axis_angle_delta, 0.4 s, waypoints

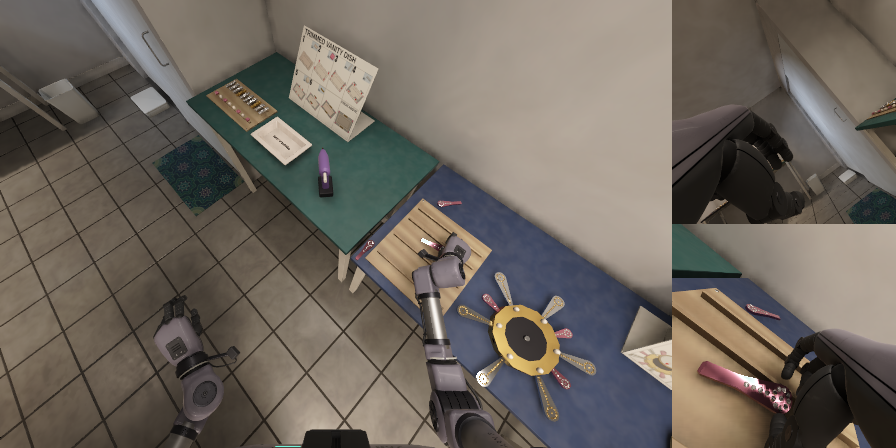R 467 -394 4, 17 -14 -97, 73 -65 22, 23, tips 15 20 108, 23 73 110, 5 43 75, -11 40 66, -27 38 59. L 261 400 144, 63 44 -64, -53 -37 -77, 34, tips 15 -22 125, 23 -72 125, 5 -72 125, -11 -40 66, -27 -38 59. Base. Head 0 66. Camera 220 0 786, 41 0 -91, 0 -100 0

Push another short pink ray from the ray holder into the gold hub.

right position: -0.1 0.0 0.0; rotation: -0.51 0.53 0.68 0.2; gripper: 1.6; thumb: 0.0 0.5 0.0; index: -0.1 -0.5 0.0; middle: 0.0 0.0 -0.1; ring: 0.0 0.0 0.0; little: 0.0 0.0 -0.1
left gripper: 3.5; thumb: 0.0 0.1 0.0; index: 0.0 0.0 0.0; ring: 0.0 0.0 0.0; little: 0.0 0.0 -0.1
base: 0.0 0.0 0.0
